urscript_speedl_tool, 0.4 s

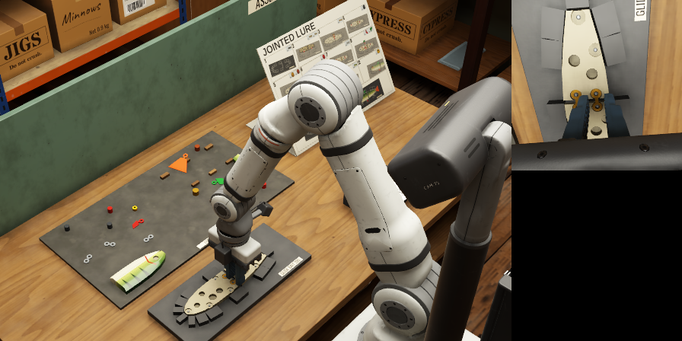R -41 1269 1108, 1 100 -1, 74 -1 -68, 18. Base. Camera 1312, 0 66 75, 100 0 0

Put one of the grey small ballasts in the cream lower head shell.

speedl(in_tool([-0.008, -0.021, -0.034, 0.00, 0.01, -0.03]), a=5)
rq_move(214)
set_base([0.000, 0.000, 0.000])
